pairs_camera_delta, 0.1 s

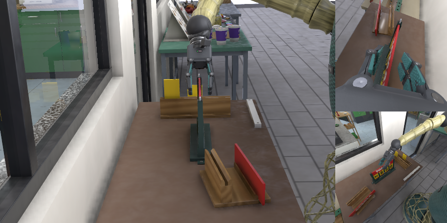R 104 -80 1549, -1 90 -43, -100 2 6, 50. Camera 611, -4 -95 -31

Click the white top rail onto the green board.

position x=-1 y=-5 z=-2 rotation rx=+0.0 ry=+0.1 rz=-0.1
